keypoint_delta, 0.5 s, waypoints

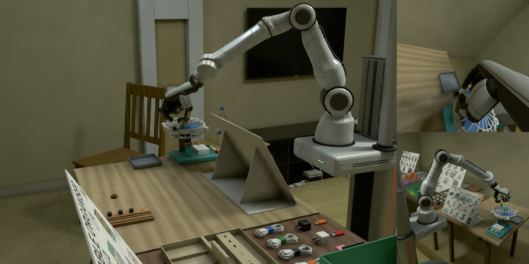R -105 428 1767, -6 100 3, -92 -6 38, 7, tips 24 47 154, 26 87 156, 9 62 100, -14 58 89, -31 57 80. Base. Camera 631, 0 26 97, 100 1 0

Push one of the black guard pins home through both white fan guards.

R506490510508500497496500502t500495501i499504501m500500505r500499505l501499504 B500500500
